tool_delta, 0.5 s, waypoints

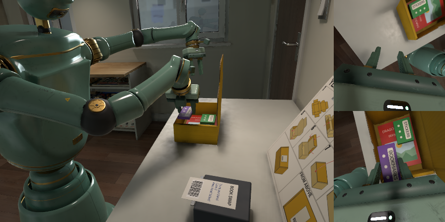R 55 325 818, 15 85 50, 96 0 -29, 44. L 134 259 1143, 10 95 -31, -82 -10 -57, 45. Base. Camera 440, -2 37 93, 100 6 0

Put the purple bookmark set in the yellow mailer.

R527499518502501495490 L500500500500500500500 B500500500
